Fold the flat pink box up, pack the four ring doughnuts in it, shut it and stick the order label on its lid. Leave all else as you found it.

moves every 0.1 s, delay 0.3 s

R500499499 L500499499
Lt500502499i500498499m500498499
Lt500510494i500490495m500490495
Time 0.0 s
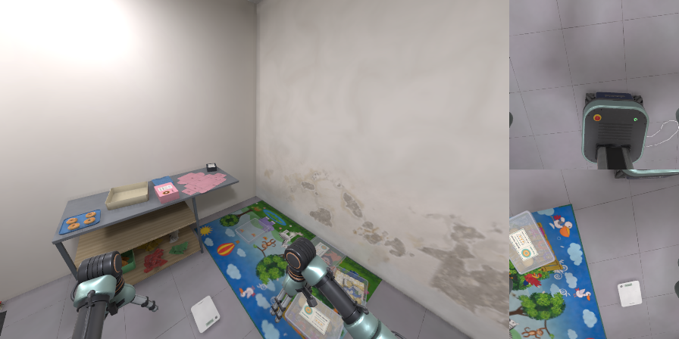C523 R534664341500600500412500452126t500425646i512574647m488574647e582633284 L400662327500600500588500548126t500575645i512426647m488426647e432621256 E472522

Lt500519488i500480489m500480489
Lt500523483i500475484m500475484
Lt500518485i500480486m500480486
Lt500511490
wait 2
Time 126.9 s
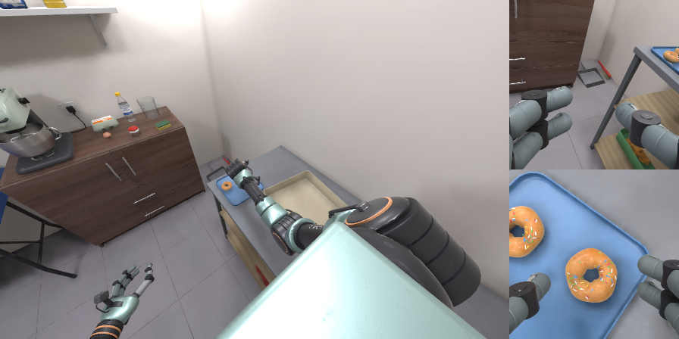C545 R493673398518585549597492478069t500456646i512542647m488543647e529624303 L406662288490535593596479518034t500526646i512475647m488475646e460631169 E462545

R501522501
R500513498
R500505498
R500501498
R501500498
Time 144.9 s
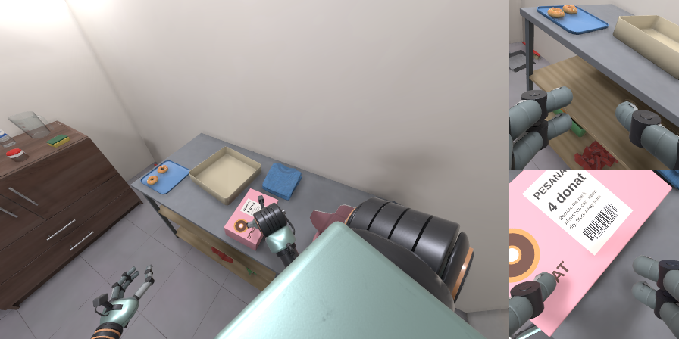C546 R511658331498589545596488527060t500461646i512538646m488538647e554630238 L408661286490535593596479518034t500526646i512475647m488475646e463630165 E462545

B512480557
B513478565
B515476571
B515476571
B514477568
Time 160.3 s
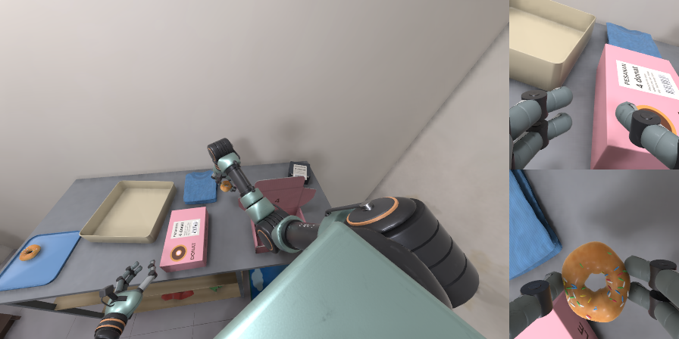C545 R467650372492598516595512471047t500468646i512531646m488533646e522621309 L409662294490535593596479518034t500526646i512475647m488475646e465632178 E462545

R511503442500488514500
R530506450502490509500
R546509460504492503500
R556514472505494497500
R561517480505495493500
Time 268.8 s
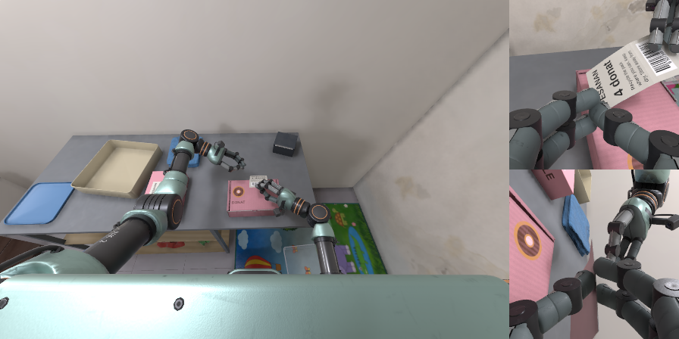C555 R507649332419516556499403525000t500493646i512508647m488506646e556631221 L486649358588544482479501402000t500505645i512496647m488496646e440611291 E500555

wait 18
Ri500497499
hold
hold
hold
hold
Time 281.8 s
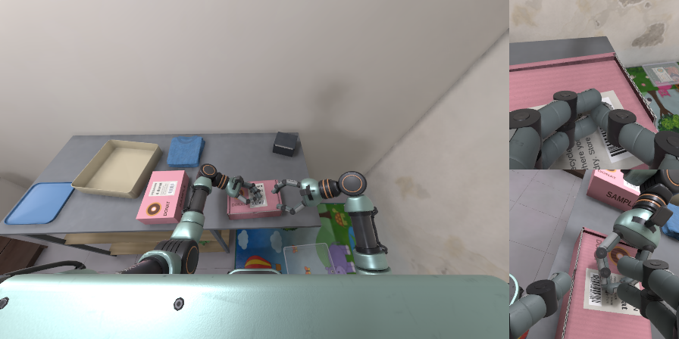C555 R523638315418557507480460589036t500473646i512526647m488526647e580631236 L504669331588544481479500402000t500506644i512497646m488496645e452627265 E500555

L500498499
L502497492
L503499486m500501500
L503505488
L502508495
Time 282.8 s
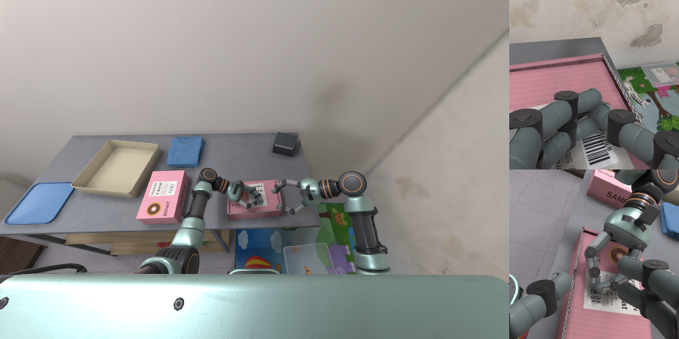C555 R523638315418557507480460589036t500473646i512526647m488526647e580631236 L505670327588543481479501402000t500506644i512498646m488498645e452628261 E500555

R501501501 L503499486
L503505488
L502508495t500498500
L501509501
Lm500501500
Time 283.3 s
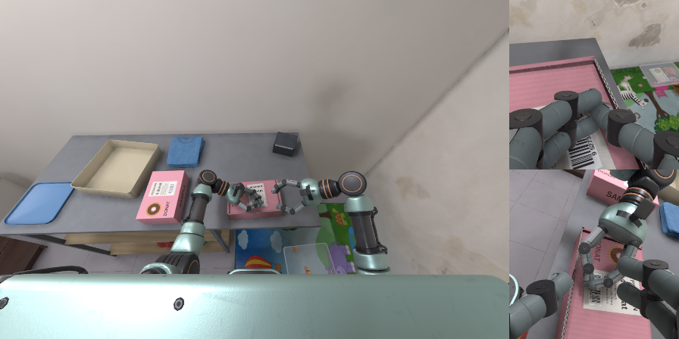C555 R523638315418557507480460589036t500473646i512526647m488526647e580631236 L506669323588544481479500402000t500506644i512498646m488497646e453629257 E500555

L500500502
L498491501
L489480504t500504500i500496500m500495500
L479472506t500514501i500487501m500487501
L473469507t500520501i500482500m500482500
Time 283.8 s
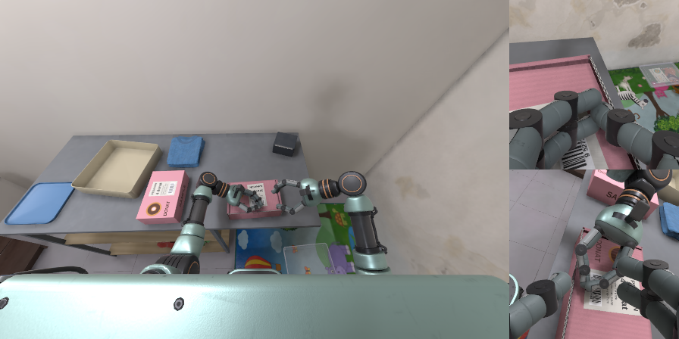C555 R523638315418557507480460589036t500473646i512526647m488526647e580631236 L505669322588544481479500402000t500506645i512497646m488497646e453629256 E500555

L473468507i500483501m500484501
L473469507t500509500i500489500
L475472507m500495500
L485483504
Lt500499500
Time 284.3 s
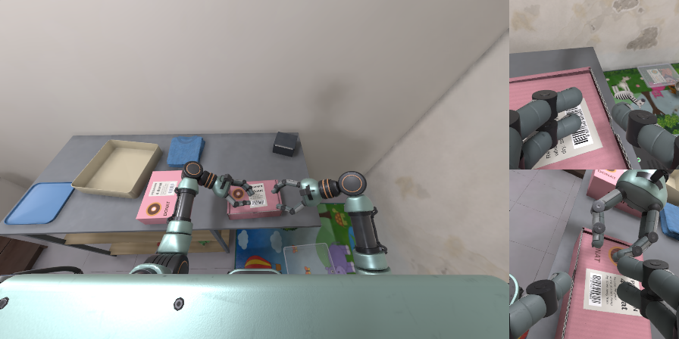C555 R523638315418557507480460589036t500473646i512526647m488526647e580631236 L494654325588544482479500402027t500524646i512481647m488481647e446630256 E500555

hold
hold
hold
L501502502
R502501500 L501502503
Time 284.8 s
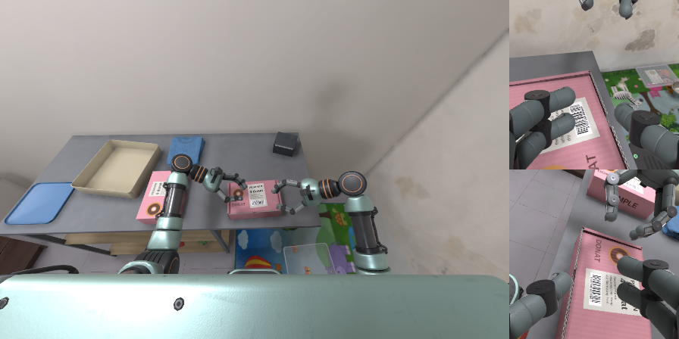C555 R523638315418557507480460589036t500473646i512526647m488526647e581630236 L488648326588544481479500402030t500525645i512477647m488477646e440629258 E500555

hold
L501502501
hold
hold
hold
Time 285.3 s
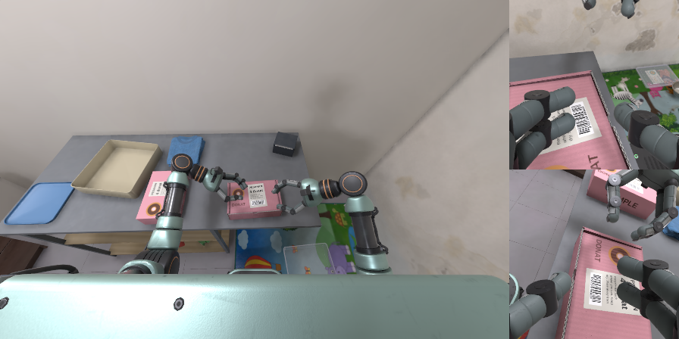C555 R523638315418557507480460589036t500473646i512526647m488526647e581630236 L488648326588544481479500402030t500524645i512477647m488477646e440629259 E500555

hold
hold
hold
hold
hold
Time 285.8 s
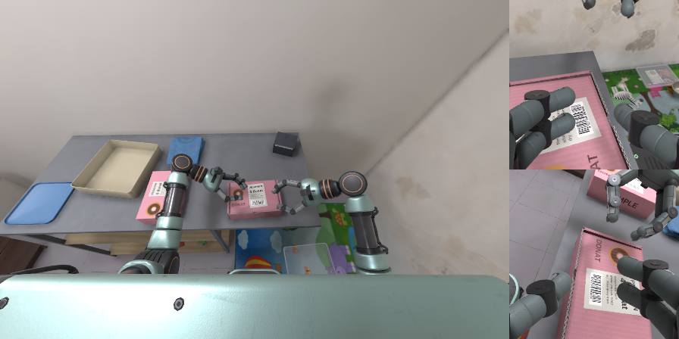C555 R523638315418557507480460589036t500473646i512526647m488526647e581630236 L488648326588544481479500402030t500524645i512477647m488477646e440629259 E500555

hold
hold
hold
hold
hold
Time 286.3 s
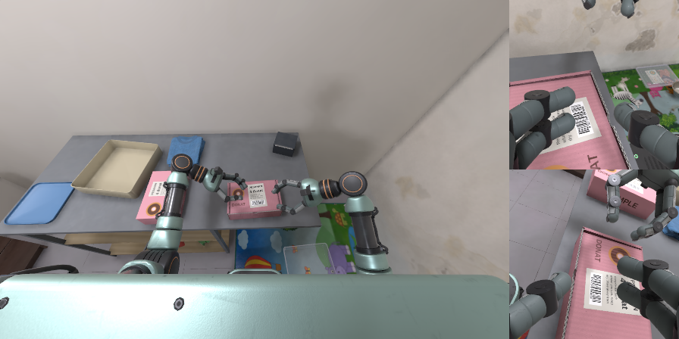C555 R523638315418557507480460589036t500473646i512526647m488526647e581630236 L488648326588544481479500402030t500524645i512477647m488477646e439629259 E500555

done
